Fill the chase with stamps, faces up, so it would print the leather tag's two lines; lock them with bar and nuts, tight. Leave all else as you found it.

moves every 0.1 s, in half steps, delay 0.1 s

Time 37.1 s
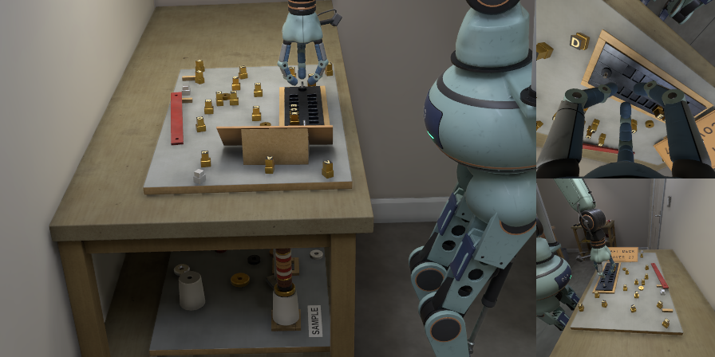C529 R515662658500600500501500400028t500478647i519511646m481511646e559525645

R520506584503494500500
R513508557
R508506532
R503504513
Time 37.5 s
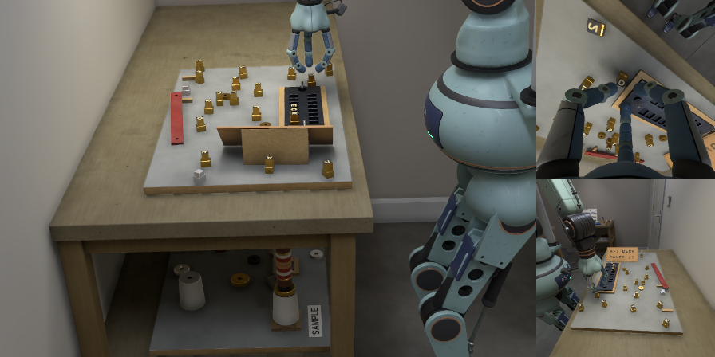C529 R520663677500600500505500400028t500478647i519511646m481511646e560526654

R500504503
hold
hold
hold
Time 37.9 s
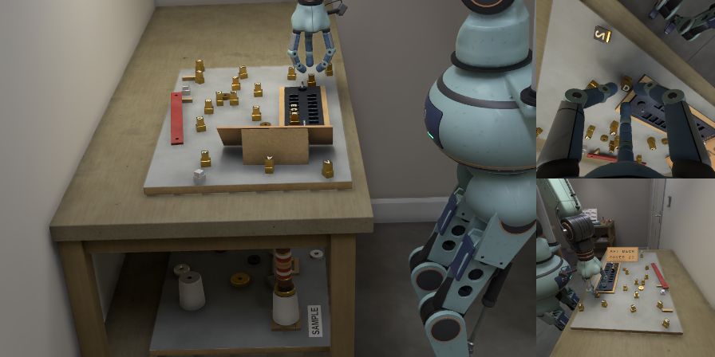C529 R520663677500600500505500400028t500478647i519511646m481511646e560527654

hold
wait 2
R501506502500496500500
R503512500
R502518499500496500500
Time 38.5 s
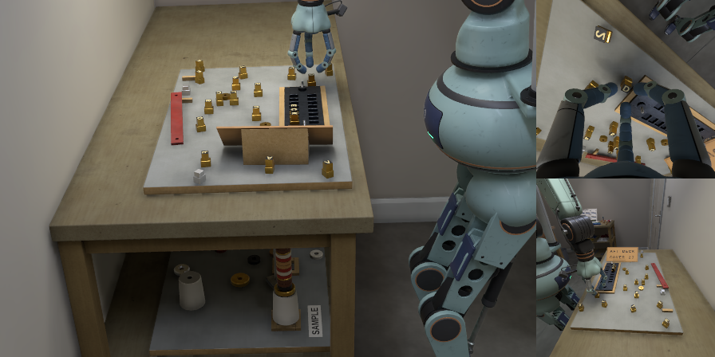C529 R520665678500600500506500400028t500478647i519511646m481511646e559527655

R500522500500496500500
R500520500
R500516500t500505500i496498500m504498500
R500510500
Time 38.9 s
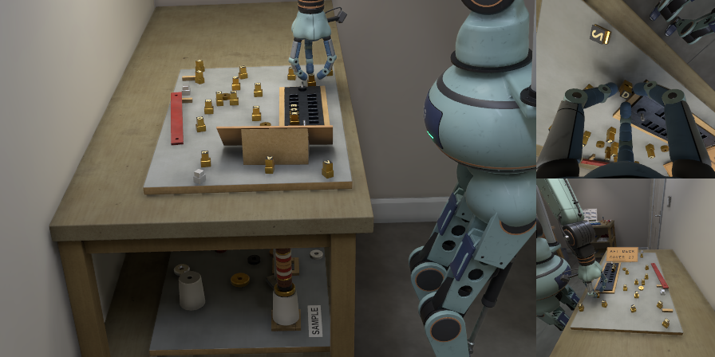C529 R520669677500600500508500400027t500479647i518511646m481511646e556530656

R500504500t500505500m504498500
R500502500t500505500i496498500m504497500
Rt500505500i496498500m504497500
Rt500505500i496498500m504497500
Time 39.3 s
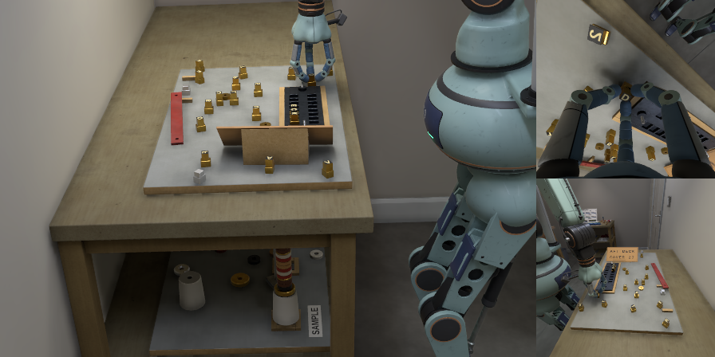C529 R520670677500600500508500400015t500486647i514508646m486508647e555530657

Rt500505500i498499500m501500500
Rt500503498i497498498m504498498
Rt500505497i494496496m507496496
R500498500t500503497i493496496m508496496
